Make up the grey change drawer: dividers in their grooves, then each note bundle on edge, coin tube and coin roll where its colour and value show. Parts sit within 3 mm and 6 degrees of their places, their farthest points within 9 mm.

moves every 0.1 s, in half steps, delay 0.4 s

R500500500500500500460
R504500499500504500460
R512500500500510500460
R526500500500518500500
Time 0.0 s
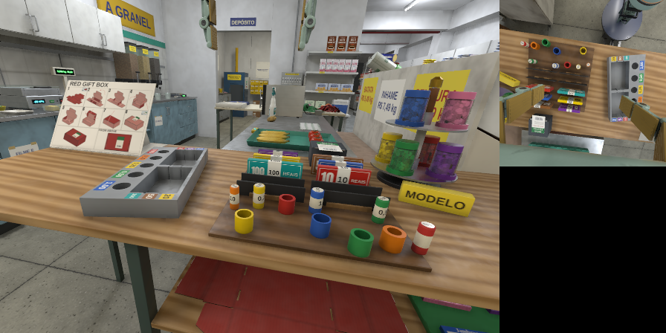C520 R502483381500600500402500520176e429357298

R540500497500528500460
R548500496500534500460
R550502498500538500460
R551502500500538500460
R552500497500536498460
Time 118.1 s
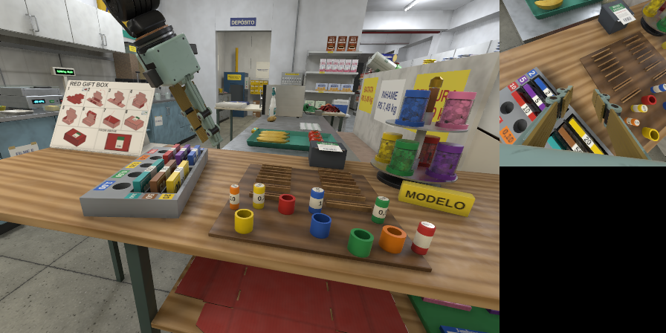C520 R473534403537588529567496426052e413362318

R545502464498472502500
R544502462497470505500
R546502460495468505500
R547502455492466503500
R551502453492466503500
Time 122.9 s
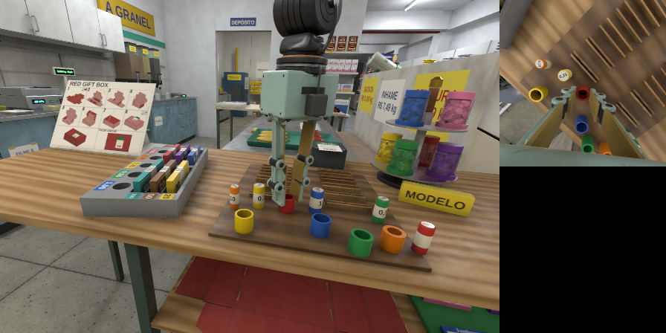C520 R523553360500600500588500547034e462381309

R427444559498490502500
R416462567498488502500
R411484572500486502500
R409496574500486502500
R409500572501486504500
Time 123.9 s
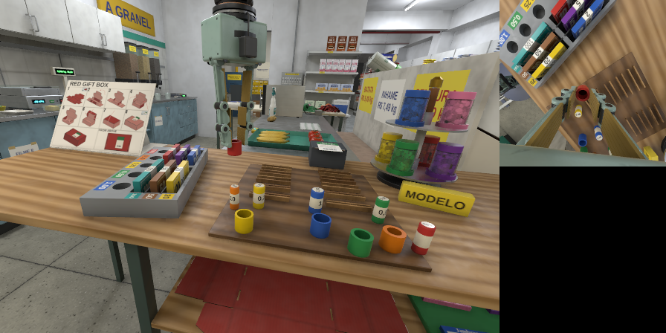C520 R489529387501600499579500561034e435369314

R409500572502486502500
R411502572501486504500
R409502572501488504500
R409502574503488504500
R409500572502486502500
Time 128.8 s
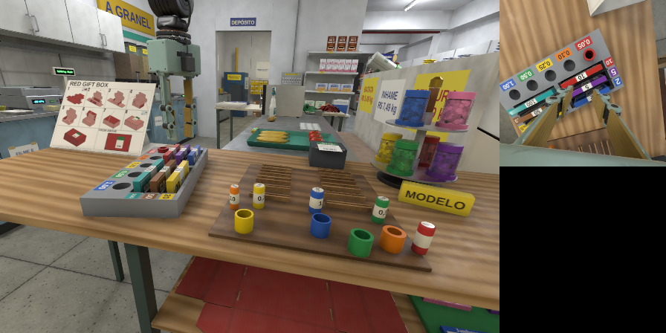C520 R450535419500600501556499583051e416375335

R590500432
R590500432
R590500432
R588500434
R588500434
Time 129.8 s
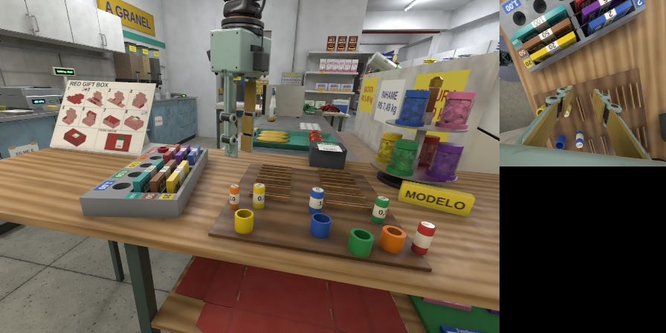C520 R497535384499600501556500583051e441372315

R590502434
R588502432
R588500432
R588498432
R590500434
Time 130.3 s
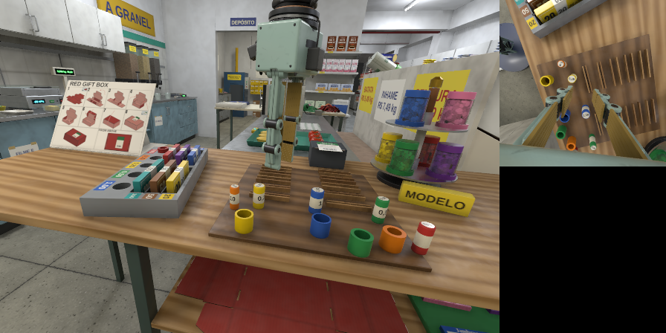C520 R520535366499600501556500583051e454374305

R590502434
R587504437
R583506439
R568520448
R554536460
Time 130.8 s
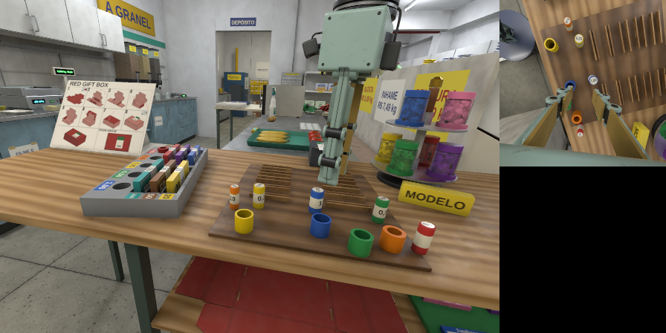C520 R543535348499600501556500583051e467377296

R532540476
R516532489
R505518495
hold
hold
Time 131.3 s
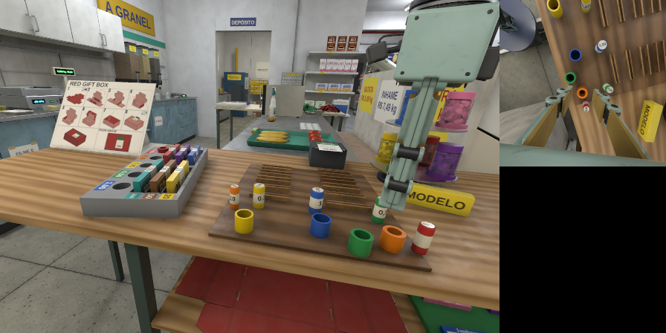C520 R563539333499600501557500582051e479384289

hold
hold
R500510502
R500524502
R500542502
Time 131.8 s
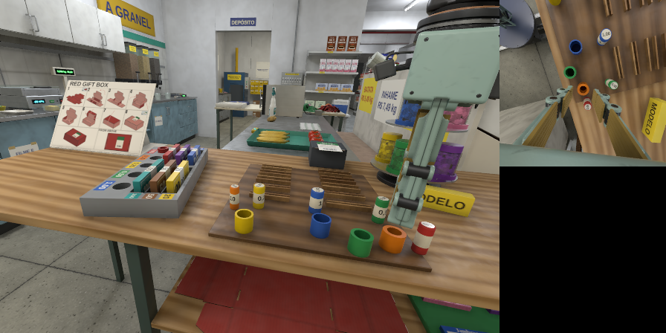C520 R565543331500600500557500582051e482387289

R500550500
R500542500
R500526498
R498512498
hold
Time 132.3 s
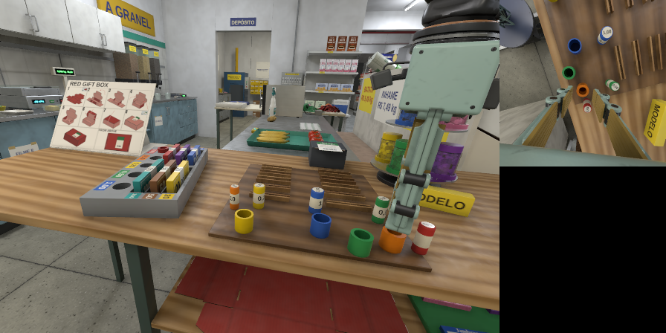C520 R565548332500600500557500582051e483389290

hold
hold
R500500500500500500460
R500500500500500500460
R500500500500500500460
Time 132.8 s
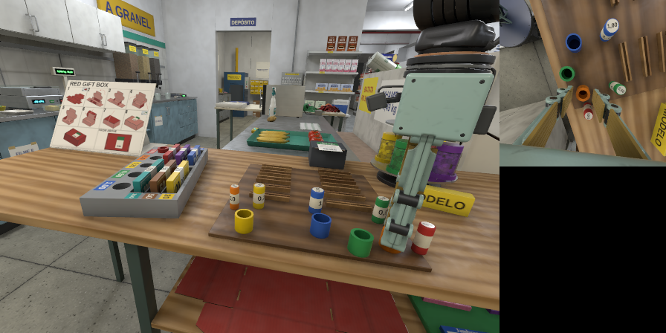C520 R565555331500600500557500582051e486392291

R500500500500500500460
R500500500500500500463
hold
hold
hold
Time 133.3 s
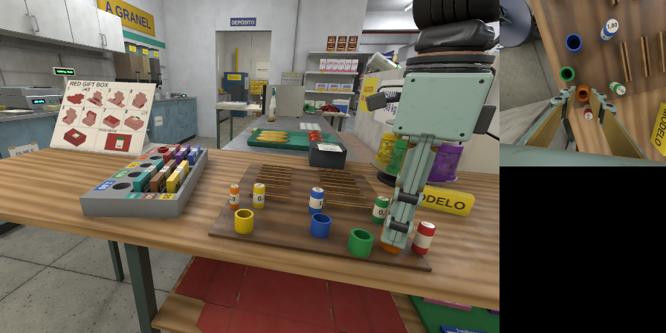C520 R565554331500600500557500582032e485392291

R500488500
R498472502
R489442508
R478422516
R458412525498498502500
R442422538498498502500
R423440550
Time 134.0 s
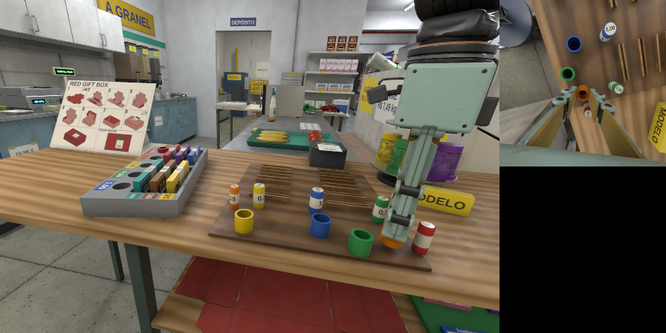C520 R565551332500600500557500582032e484391291

R414458555
R408478558500498502500
R406492558
R405498561501498504500
R405502561
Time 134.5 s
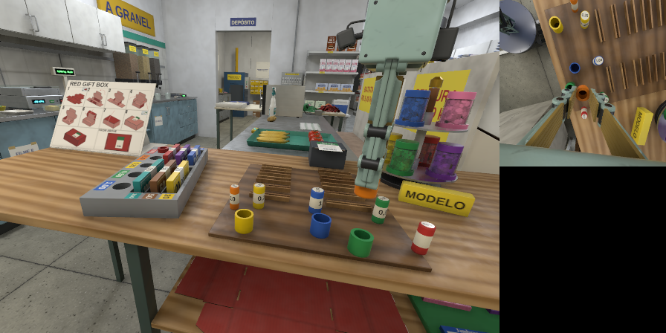C520 R550531341501600500556499583032e470378291

R405502561501498504500
R406500558
R406502558
R405500559500498502500
R405500561
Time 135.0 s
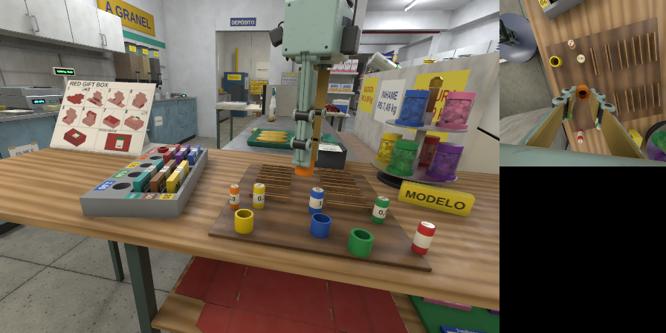C520 R526529357501600499555500584032e455371298

R405500561
R405502561503498504500
R405502561
R405500559
R405500561
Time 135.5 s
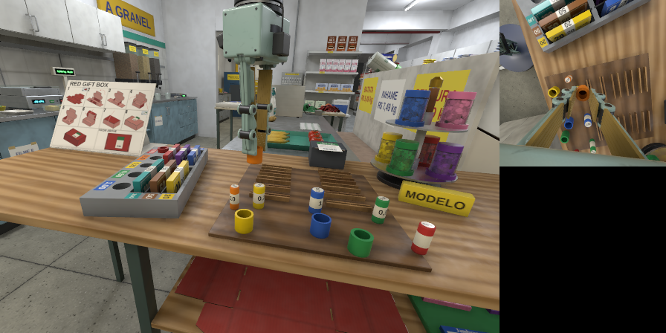C520 R501529372502600499554500584032e442367307

R407500560501498504500
R407500560
R405502561
R405500559503498504500
R405500559
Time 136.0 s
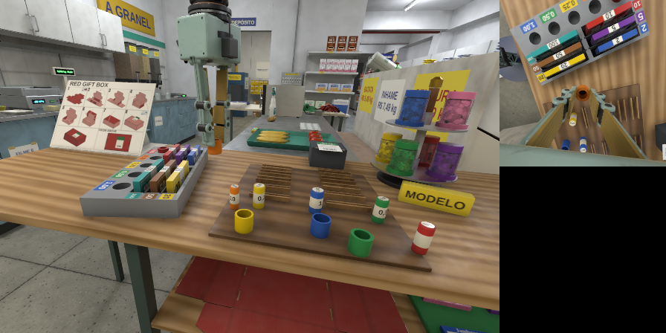C520 R477529388502600499553500585032e429366315

R405500559
R405502561
R409506560500498502500
R418518555
R429532547
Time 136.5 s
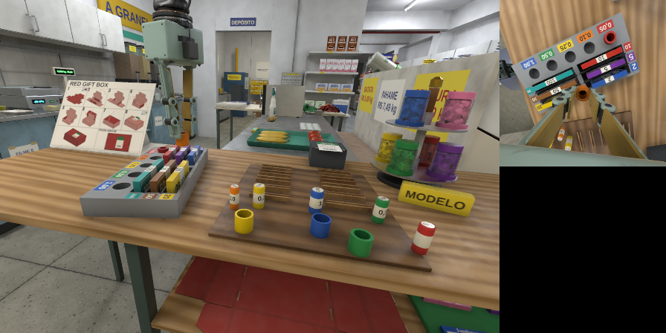C520 R452529404501600499552500586032e416366323

R449548533
R465558520
R484552511
R494534503
R502516500502498502500
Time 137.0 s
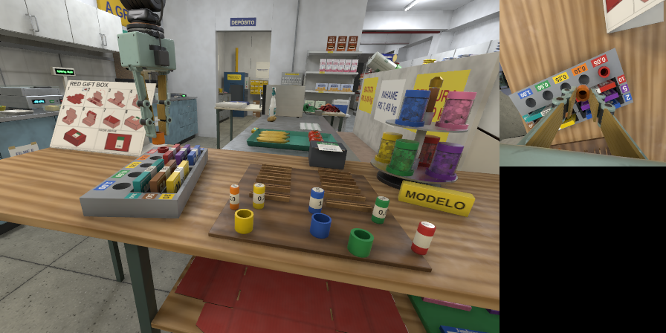C520 R430534418501600498551501586032e405371333

hold
hold
hold
R500504502
R500508502
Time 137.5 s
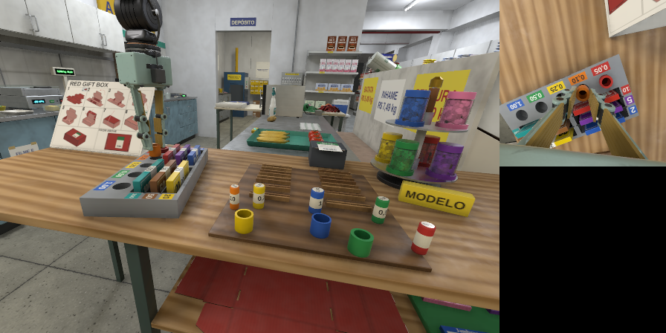C520 R427544420500600499550501587032e404376340

R500512500
R500514500
R500518500
R500522500
R500524498
R500522500
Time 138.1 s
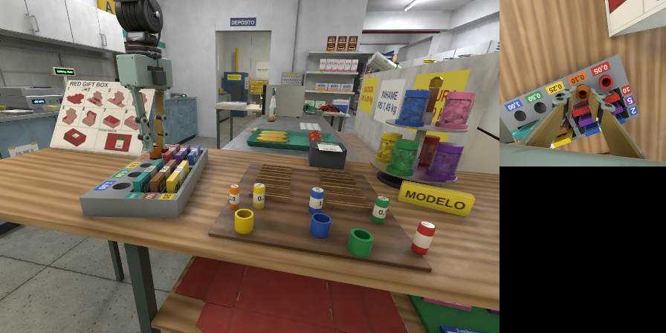C520 R427545420500600499550501587032e404376340

R500514500502500500500
hold
hold
hold
R500502500500500500515
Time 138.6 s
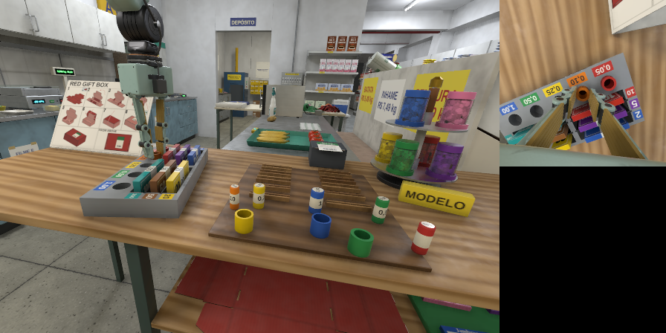C520 R427550420500600499550501587032e405379343

R500500500
hold
hold
hold
hold
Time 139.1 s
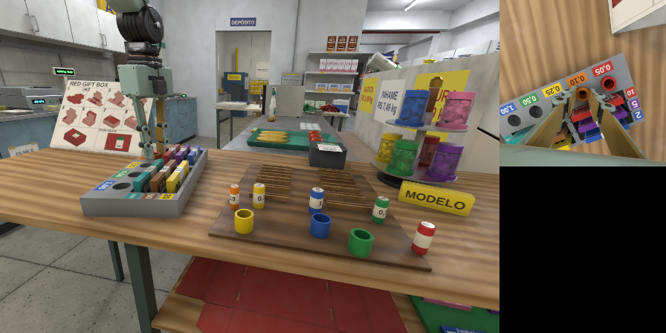C520 R427550420500600500550500587032e405379343

hold
hold
R500484500500500500504
R502468498
R508446488
R521436478
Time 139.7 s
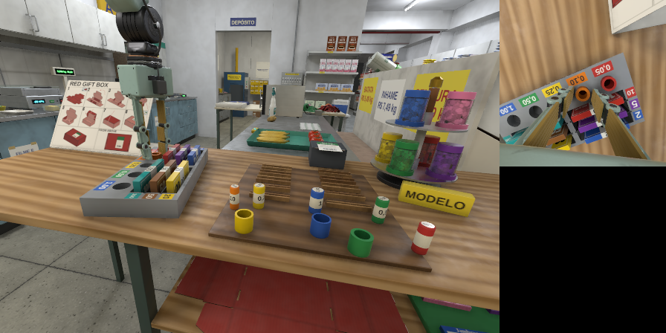C520 R427550420500600500550500587047e405379343

R541442456
R560460437
R572482425
R575494418
R577498418
